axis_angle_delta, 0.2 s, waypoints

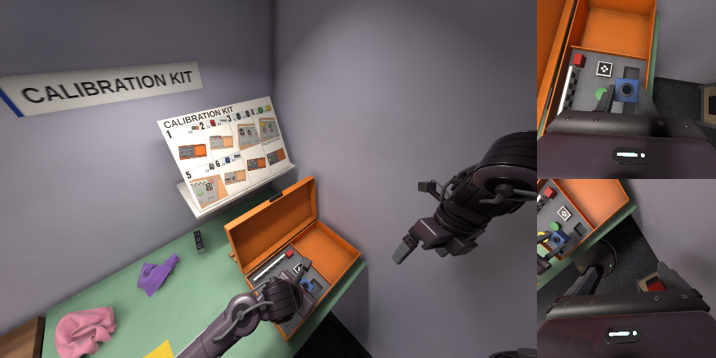R 303 -413 323, 0 0 -100, 0 -100 0, 110. L 340 -157 122, 34 -48 -81, -82 -57 0, 41. Base. Head -9 39. Camera 138 -16 740, 77 -11 -63, -15 -99 0

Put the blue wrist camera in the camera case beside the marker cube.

right position: 0.0 0.0 0.0
left position: 1.9 -5.0 -1.1; rotation: 0.05 0.22 -0.97 2.6; gripper: 3.1
base: 0.0 0.0 0.0
head: -0.5 0.2
